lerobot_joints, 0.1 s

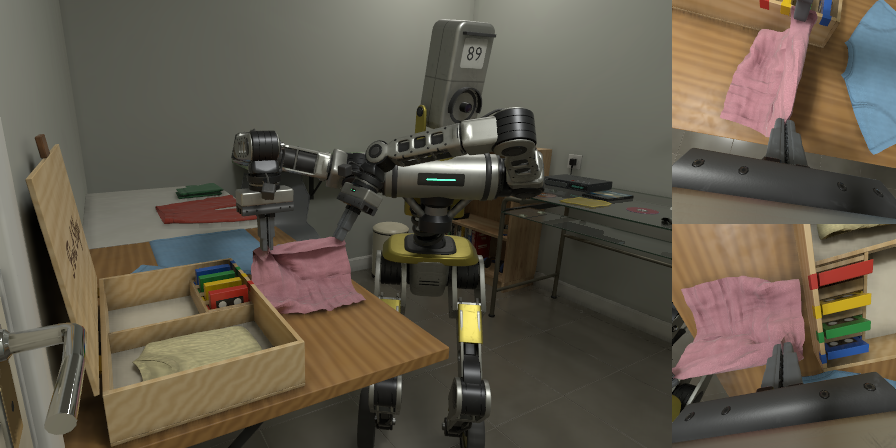R joints 136 72 -124 104 -75 97 -7, 392 -383 127, 0 0 -100, 58 -81 0, 2. L joints 119 -16 -94 98 -94 60 68, 280 -239 121, 31 -43 -85, -81 -58 0, 2. Torso joints 257. Base. Camera 1257 -110 423, -95 -14 -27, -14 99 1
{"right_j1.pos": 135.5, "right_j2.pos": 72.3, "right_j3.pos": -124.3, "right_j4.pos": 103.9, "right_j5.pos": -75.5, "right_j6.pos": 96.5, "right_j7.pos": -7.3, "right_grip.pos": 2, "left_j1.pos": 118.7, "left_j2.pos": -16.4, "left_j3.pos": -93.7, "left_j4.pos": 98.3, "left_j5.pos": -94.2, "left_j6.pos": 59.8, "left_j7.pos": 68.0, "left_grip.pos": 2, "t1.pos": 257.2, "forward.pos": 0.0, "left.pos": 0.0, "turn_left.pos": 0.0}

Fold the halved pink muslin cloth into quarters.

{"right_j1.pos": 136.7, "right_j2.pos": 75.2, "right_j3.pos": -124.0, "right_j4.pos": 105.6, "right_j5.pos": -76.5, "right_j6.pos": 98.5, "right_j7.pos": -7.7, "right_grip.pos": 4, "left_j1.pos": 119.3, "left_j2.pos": -18.6, "left_j3.pos": -93.0, "left_j4.pos": 97.5, "left_j5.pos": -94.2, "left_j6.pos": 60.3, "left_j7.pos": 69.5, "left_grip.pos": 4, "t1.pos": 257.2, "forward.pos": 0.1, "left.pos": 0.0, "turn_left.pos": 0.0}
